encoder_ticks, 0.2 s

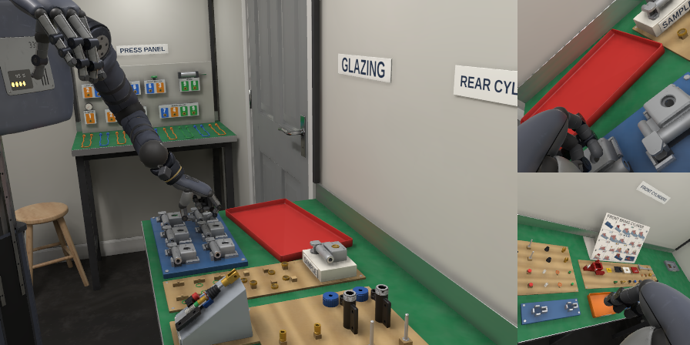R joints 98 59 -66 126 78 -97 63, 460 -217 511, 0 0 -100, 100 0 0, 96, tips 15 -12 123, 21 106 124, 4 106 125, -13 107 122, -28 104 102. L joints -23 46 -26 125 -14 -78 89, 318 317 65, 2 1 -100, -77 -64 -2, 15, tips 17 -26 107, 17 -68 108, 7 -44 74, -10 -41 66, -21 -39 59. Torso joints 875. Base. Camera 1046 -775 566, -43 86 -27, 90 44 -3
3167,2719,1295,3483,2931,939,2768,96,15,-12,123,21,106,124,4,106,125,-13,107,122,-28,104,102,1784,2566,1756,3469,1893,1164,3061,15,17,-26,107,17,-68,108,7,-44,74,-10,-41,66,-21,-39,59,875,0,0,2048

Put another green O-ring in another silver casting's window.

3166,2720,1295,3483,2931,941,2768,96,15,-12,123,21,106,124,4,106,125,-13,107,122,-28,104,102,1882,2461,1684,3442,1851,1092,3003,15,17,-26,107,17,-68,108,7,-44,74,-10,-41,66,-21,-39,59,875,0,0,2048
